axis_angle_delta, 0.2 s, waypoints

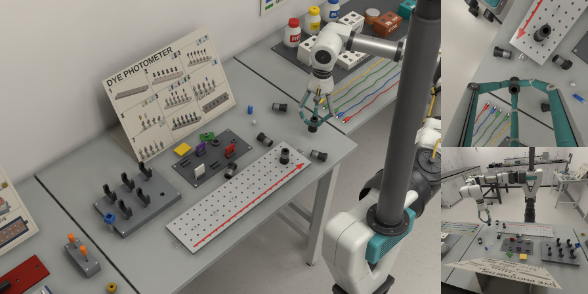R 501 -361 90, 0 0 -100, 100 9 0, 19, tips 0 -15 199, 13 7 199, -15 9 199. Base. Camera -278 705 1406, 51 -43 -75, -65 -76 0

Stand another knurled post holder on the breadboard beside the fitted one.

position: -0.6 7.0 1.7; rotation: 0.00 0.00 1.00 12.8; gripper: 0.4; thumb: 0.0 0.9 -0.3; index: -1.3 -0.8 -0.5; middle: 1.3 -0.7 -0.5
base: 0.0 0.0 0.0
